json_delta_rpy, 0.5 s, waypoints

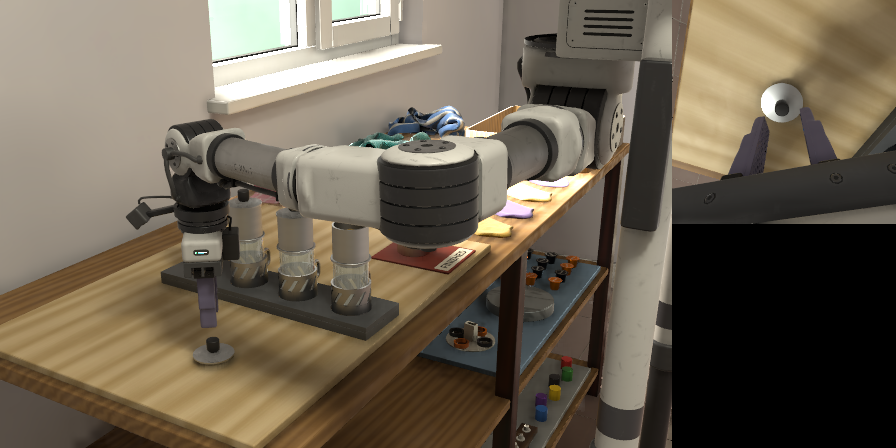R 626 280 84, 1 0 -100, 61 -79 1, 34. Base. Camera -31 996 540, 50 -80 -33, -85 -53 -2

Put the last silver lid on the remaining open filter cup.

{"arm": {"position": {"x": -1.4, "y": 1.0, "z": -40.8}, "rotation": {"roll": 0.2, "pitch": 0.5, "yaw": 0.0}, "grip": 0.10}}
